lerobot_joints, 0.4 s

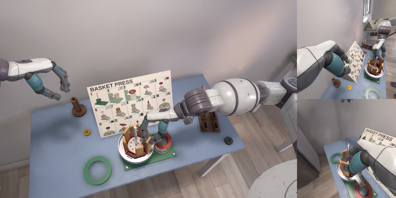R joints 91 49 -71 132 68 -52 59, 520 57 244, -31 48 -82, 83 55 0, 4, tips 22 46 153, 30 71 154, 6 70 155. L joints 127 58 -84 81 131 -80 -28, 737 294 463, -26 -24 -94, -50 86 -8, 16, tips 22 -40 153, 30 -76 155, 6 -76 154. Torso joints 441. Base. Camera 248 231 1018, 48 -28 -83, -48 -88 3
{"right_j1.pos": 90.8, "right_j2.pos": 48.7, "right_j3.pos": -70.9, "right_j4.pos": 131.5, "right_j5.pos": 68.5, "right_j6.pos": -51.5, "right_j7.pos": 59.3, "right_grip.pos": 4, "right_thumb_x.pos": 22.1, "right_thumb_y.pos": 45.8, "right_thumb_z.pos": 153.1, "right_index_x.pos": 30.4, "right_index_y.pos": 71.1, "right_index_z.pos": 154.1, "right_middle_x.pos": 5.6, "right_middle_y.pos": 70.0, "right_middle_z.pos": 154.9, "left_j1.pos": 126.7, "left_j2.pos": 57.9, "left_j3.pos": -83.5, "left_j4.pos": 81.4, "left_j5.pos": 131.1, "left_j6.pos": -79.6, "left_j7.pos": -27.6, "left_grip.pos": 14, "left_thumb_x.pos": 21.7, "left_thumb_y.pos": -39.8, "left_thumb_z.pos": 153.4, "left_index_x.pos": 30.2, "left_index_y.pos": -76.4, "left_index_z.pos": 154.5, "left_middle_x.pos": 6.2, "left_middle_y.pos": -76.4, "left_middle_z.pos": 154.3, "t1.pos": 441.4, "forward.pos": 0.0, "left.pos": 0.0, "turn_left.pos": 0.0}

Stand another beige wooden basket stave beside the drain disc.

{"right_j1.pos": 91.2, "right_j2.pos": 48.4, "right_j3.pos": -71.9, "right_j4.pos": 130.6, "right_j5.pos": 68.4, "right_j6.pos": -49.9, "right_j7.pos": 56.3, "right_grip.pos": 0, "right_thumb_x.pos": 23.8, "right_thumb_y.pos": 62.8, "right_thumb_z.pos": 147.1, "right_index_x.pos": 29.8, "right_index_y.pos": 61.8, "right_index_z.pos": 150.6, "right_middle_x.pos": 6.1, "right_middle_y.pos": 62.7, "right_middle_z.pos": 151.8, "left_j1.pos": 126.6, "left_j2.pos": 57.9, "left_j3.pos": -83.5, "left_j4.pos": 81.4, "left_j5.pos": 131.1, "left_j6.pos": -79.5, "left_j7.pos": -27.7, "left_grip.pos": 14, "left_thumb_x.pos": 21.8, "left_thumb_y.pos": -39.6, "left_thumb_z.pos": 153.4, "left_index_x.pos": 30.2, "left_index_y.pos": -77.2, "left_index_z.pos": 154.6, "left_middle_x.pos": 6.3, "left_middle_y.pos": -76.8, "left_middle_z.pos": 154.3, "t1.pos": 442.2, "forward.pos": 0.0, "left.pos": 0.0, "turn_left.pos": 0.0}
